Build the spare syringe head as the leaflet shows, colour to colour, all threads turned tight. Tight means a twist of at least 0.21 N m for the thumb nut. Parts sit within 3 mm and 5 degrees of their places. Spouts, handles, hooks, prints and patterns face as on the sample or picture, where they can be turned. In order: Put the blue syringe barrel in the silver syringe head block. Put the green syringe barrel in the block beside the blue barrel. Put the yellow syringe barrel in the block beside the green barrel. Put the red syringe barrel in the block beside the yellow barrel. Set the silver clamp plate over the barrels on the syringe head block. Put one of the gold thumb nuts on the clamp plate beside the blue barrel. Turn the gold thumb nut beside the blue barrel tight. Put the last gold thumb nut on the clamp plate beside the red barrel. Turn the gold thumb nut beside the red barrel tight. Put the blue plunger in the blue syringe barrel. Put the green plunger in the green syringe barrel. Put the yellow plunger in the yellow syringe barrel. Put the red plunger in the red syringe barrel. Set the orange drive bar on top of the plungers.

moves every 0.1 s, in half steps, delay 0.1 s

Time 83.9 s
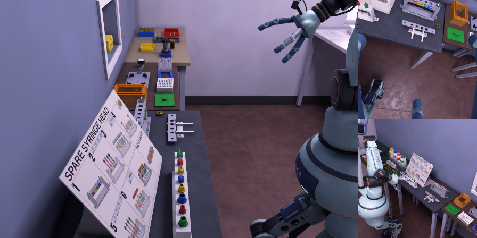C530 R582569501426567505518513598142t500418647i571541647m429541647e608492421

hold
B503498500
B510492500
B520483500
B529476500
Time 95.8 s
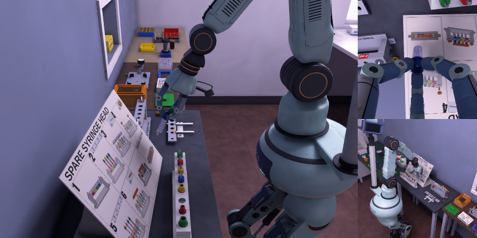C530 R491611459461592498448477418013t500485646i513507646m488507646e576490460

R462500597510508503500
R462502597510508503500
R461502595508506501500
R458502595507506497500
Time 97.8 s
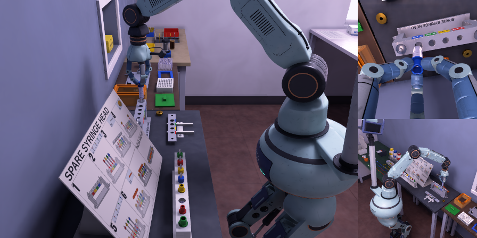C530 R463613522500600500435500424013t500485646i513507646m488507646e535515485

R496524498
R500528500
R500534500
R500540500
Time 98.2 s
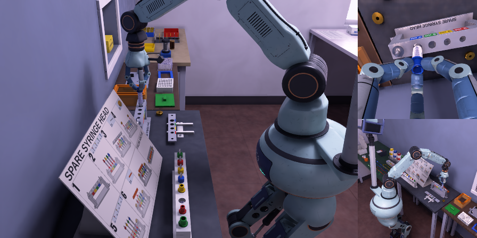C530 R462618521501600500435501424013t500486646i513507646m487507647e532518485

R500546500
R500544500
R500542500
R500534500
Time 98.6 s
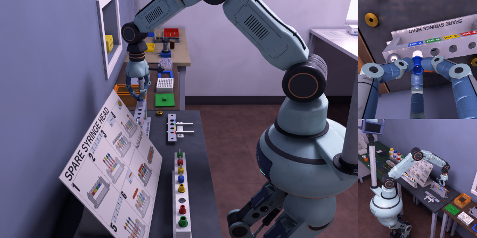C530 R462628521502600500435501424013t500486646i513507646m487507647e529521487

R500528500
R500518500
R500512500
hold
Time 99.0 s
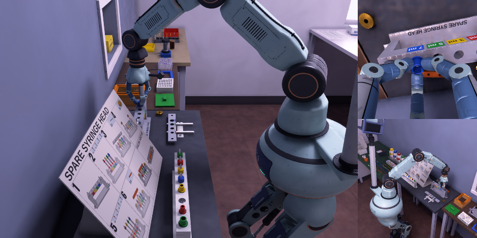C530 R462634521501600500435501424013t500486646i513507646m487507647e527524487

hold
hold
Rt500506497i492495496m509497496
Rt500502499i497498499m503499499
Rt500499500i501501500m499500500
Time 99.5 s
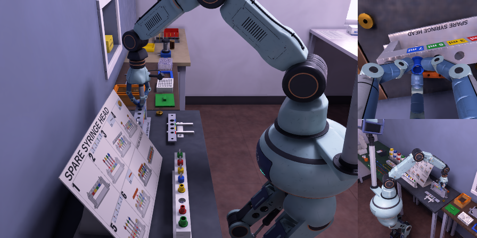C530 R462634521501600500435501424013t500486646i513507646m488507647e527524487

Rt500497500i503502500m497501500
Rt500496500i504502500m496502500
hold
Ri502501500m497502500
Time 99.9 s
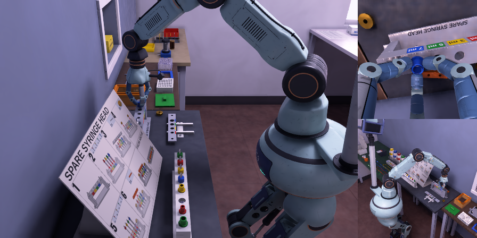C530 R462634521501600500435501424019t500482646i515509647m485508647e527524487

Rt500499500
Rt500499500
hold
hold
R500492500t500499500i501501500m499501500
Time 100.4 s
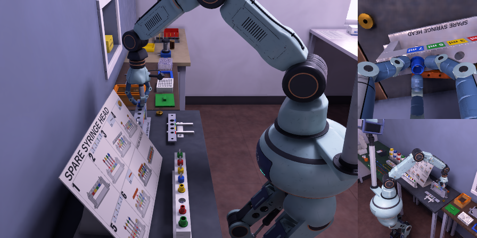C530 R462634521501600500435501424025t500480646i517510647m482510647e527524487

R500482500
R500472500t500499500
R502464499
R504462489502500506500
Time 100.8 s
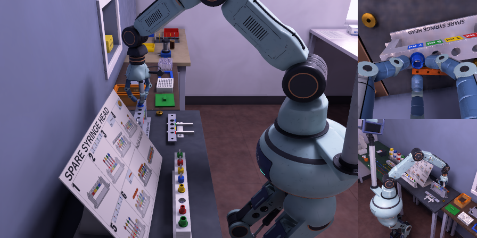C530 R462629521501600500435501424027t500479646i518511647m481511647e528522487

R509462473504498512500
R518470445506498521500
R526482423508498527500
R530488409508498527500
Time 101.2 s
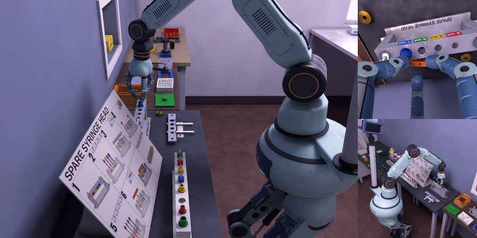C530 R464622513489599504436497423027t500479646i518511647m481511647e535513481

R531490404506496526500
R531492401503496526500
R532494403500496526500
R531494404497496522500
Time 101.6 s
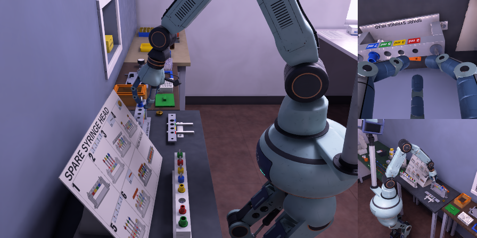C530 R470620491469595508440487421027t500479646i518511647m481511647e549501469

R529494402495494517500
R528494401493494508500
R528496401492494499500
R527498402490494497500
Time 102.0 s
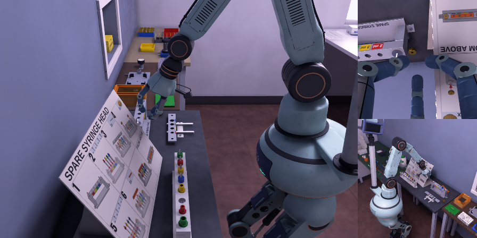C530 R477619470459591504445479419027t500479646i518511647m481511647e559496462

R527498402490494497500
R528500401490494497500
R528502398491492495500
R527504399491492495500
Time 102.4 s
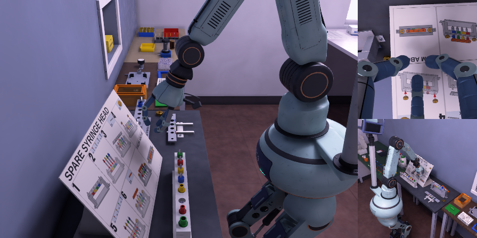C530 R483618448460592496448474419027t500479646i518511647m481511647e563494458

R527506399491494495500
R528508401491494495500
R527508399492494493500
R525510400494494489500
